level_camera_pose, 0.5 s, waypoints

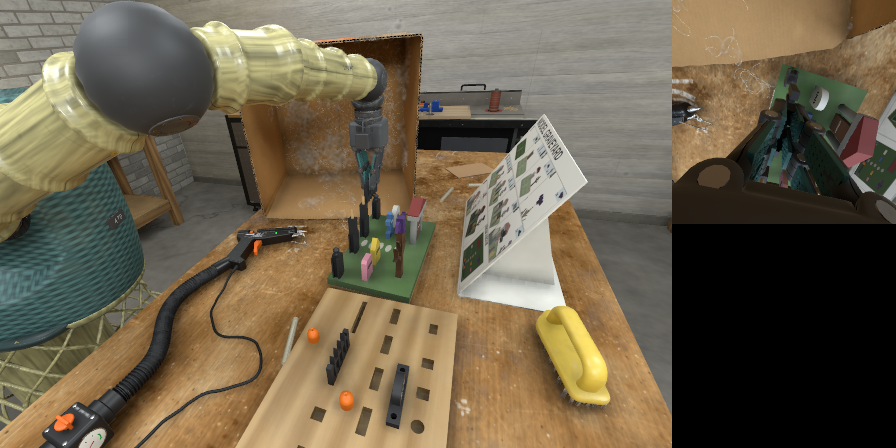R 60 324 752, 0 100 0, 91 0 -42, 7. Base. Camera 479, -4 51 86, 100 8 0
R515581438500600500591500458007 B500500500

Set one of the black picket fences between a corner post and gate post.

R514587436500600501591501458000
